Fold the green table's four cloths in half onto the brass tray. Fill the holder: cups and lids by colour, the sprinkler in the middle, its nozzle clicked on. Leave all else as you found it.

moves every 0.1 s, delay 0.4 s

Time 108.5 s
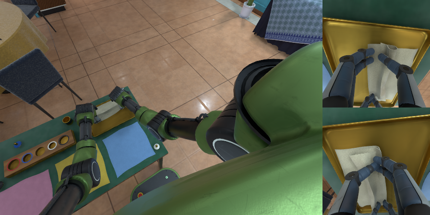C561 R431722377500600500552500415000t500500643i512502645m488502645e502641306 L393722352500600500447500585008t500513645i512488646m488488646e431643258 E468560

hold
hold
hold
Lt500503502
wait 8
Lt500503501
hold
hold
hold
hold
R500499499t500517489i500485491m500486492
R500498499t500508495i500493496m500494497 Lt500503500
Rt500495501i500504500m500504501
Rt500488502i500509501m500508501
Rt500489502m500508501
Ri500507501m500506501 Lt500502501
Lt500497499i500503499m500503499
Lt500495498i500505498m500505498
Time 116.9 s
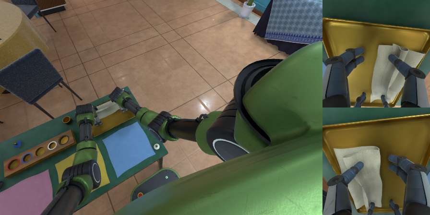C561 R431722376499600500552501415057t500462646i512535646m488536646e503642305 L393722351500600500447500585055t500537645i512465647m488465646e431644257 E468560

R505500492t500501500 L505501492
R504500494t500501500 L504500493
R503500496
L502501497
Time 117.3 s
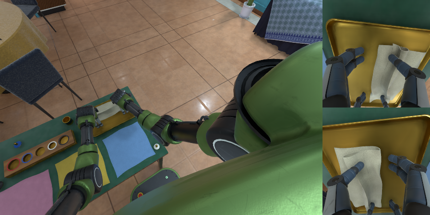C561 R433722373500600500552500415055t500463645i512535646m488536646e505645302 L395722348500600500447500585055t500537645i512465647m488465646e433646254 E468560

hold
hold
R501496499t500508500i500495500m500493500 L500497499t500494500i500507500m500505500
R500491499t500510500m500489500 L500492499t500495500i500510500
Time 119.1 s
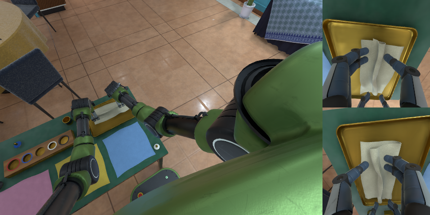C561 R427715381501600500552499415034t500474645i512525647m488525647e499638309 L391715355500600499448501585034t500526645i512475647m488475646e430641261 E468560

R501502499 L500501499
R501505499 L500504499
R501508498500500501500 L500508499
R501510497 L500510500
R502511497 L500511500500499500500
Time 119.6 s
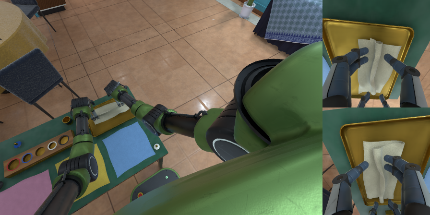C561 R427715382501600500552499415035t500474646i512526647m488525647e498637310 L390715357500600500448500585035t500526646i512475647m488475646e429641262 E468560

R502511497 L500510500
R502508498 L500508499
R501506498 L500506499
hold
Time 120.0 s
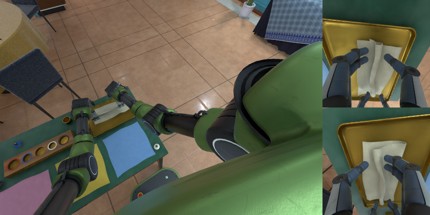C561 R427717382500600500552500415035t500474646i512525647m488525647e497636310 L390717356500600499448501585035t500526646i512475647m488475646e429640263 E468560

hold
L501499499
L501499499
hold
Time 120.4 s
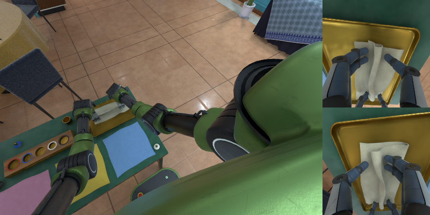C561 R427721381500600500552500415035t500474646i512525647m488525647e497636311 L390721357500600500447501585035t500526646i512475647m488475646e428639264 E468560

hold
hold
hold
R502498499
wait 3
R501499499t500505500i500495500m500496500 Lt500495499i500505499m500504500
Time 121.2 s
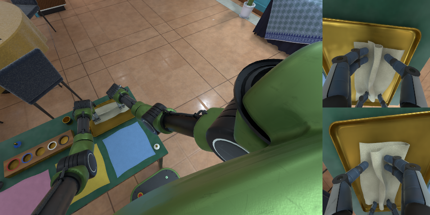C561 R427721381500600500552500415035t500474646i512525647m488525647e497636311 L390721357500600500447501585035t500526646i512475647m488475646e428639264 E468560

Ri500494500m500495500 Li500506499m500505500
Rt500506500i500494500m500495500 Lt500495500i500506500
Rt500506500i500494500m500495500 Lt500496500i500505500m500505500
Rt500505500i500494500m500495500 Lt500496500i500505500m500505500
Rt500506500i500494500m500495500 Lt500495500i500505500m500505500
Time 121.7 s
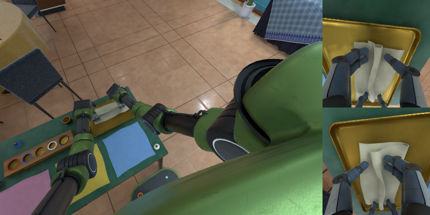C561 R427721381500600500552500415033t500474646i512525647m488525647e497636311 L390721357500600500447501585033t500526646i512475647m488475646e428639264 E468560

Rt500506500i500494500m500495500 Lt500496500i500505500m500505500
Rt500506500i500494500m500495500 Lt500496500i500505500m500505500
Rt500506500i500494500m500495500 Lt500496500i500505500m500505500
Rt500506500i500493500m500494500 Lt500496500i500505500m500505500
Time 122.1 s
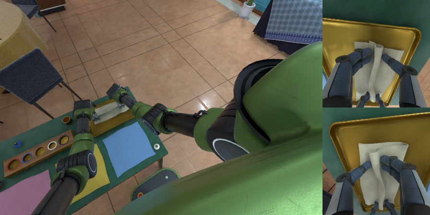C561 R427721381500600500552500415019t500482646i512517647m488519647e497636311 L390721357500600500447501585021t500520645i512482647m488481646e428639264 E468560

Rt500506500i500493499m500494500 Lt500496500i500505500m500505500
Rt500506500i500493499m500494500 Lt500495500i500506500m500505500
Rt500507499i500493499m500494499 Lt500495500i500506500m500505500
Rt500503499i500493499m500493499 Lt500495500i500506500m500505500
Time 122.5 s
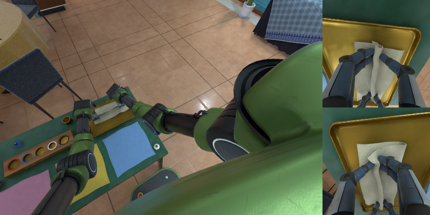C561 R427721381500600500552500415008t500487646i512512647m488514647e497636311 L390721357500600500447501585012t500516645i512487647m488486647e428639264 E468560

Ri500496498m500493499 Lt500495500i500507499m500505500
Rm500493499 Lt500494500i500507499m500506500
Rt500510496i500492496m500495497 Lt500497499i500504498m500504499
Rt500519490i500484493m500488493 Lt500487494i500512495m500510496
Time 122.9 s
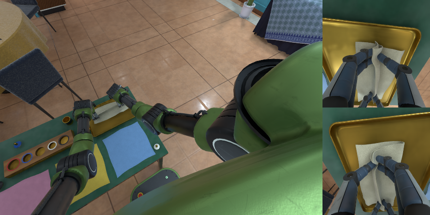C561 R427721381500600500552500415000t500492647i512507648m488509648e497636311 L390721357500600500447501585001t500510646i512492647m488492647e428639265 E468560

Rt500527484i500478489m500482489 Lt500477488i500520490m500517491
Rt500528483i500476488m500480489 Lt500471483i500525487m500522488
hold
hold
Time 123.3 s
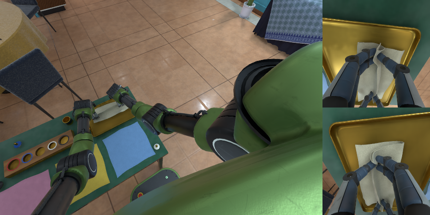C561 R427721381500600500552500415000t500491647i512507648m488506648e497636311 L390721357500600500447500585000t500510647i512494649m488494648e428639265 E468560

Ri500478488 Lt500473484
hold
hold
hold
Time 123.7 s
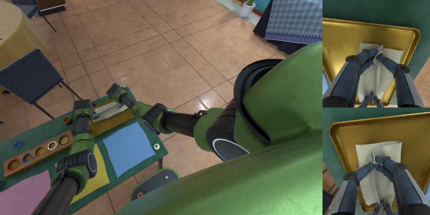C561 R427721381500600500552500415000t500493646i512505647m488505646e497636311 L390721357500600500447500585000t500508646i512496648m488496647e428639265 E468560

R501500499
R501501499 L500501499
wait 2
R500500500
R498500503 L500500500
R497500506 L499500501
R495500509
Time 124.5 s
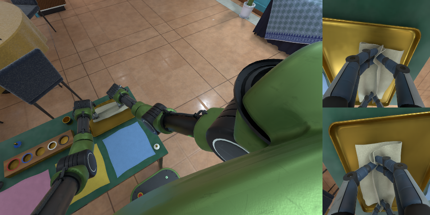C561 R427721381500600500552500415000t500493646i512505647m488505646e497636311 L390721357500600500447500585000t500508646i512496648m488496647e428638265 E468560

R495500510 L499500501
R495499510 L499500501
R495499510 L499500502
R495499509 L499500501
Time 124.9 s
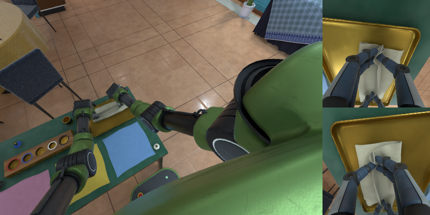C561 R426721383500600500552500415000t500493646i512505647m488505646e495634313 L389721358500600500447501585000t500508646i512496648m488496647e428638266 E468560

R497499506
R499499503
hold
L500500499
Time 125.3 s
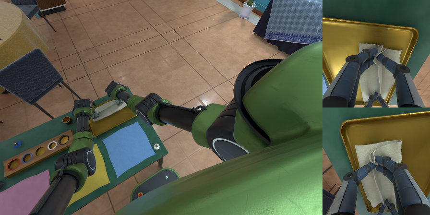C561 R424721386500600500552500415000t500493646i512505647m488505646e490627318 L389721358500600500447500585000t500508646i512496648m488496647e427637267 E468560

hold
hold
hold
R502495499501500500500e510518491 L501496498
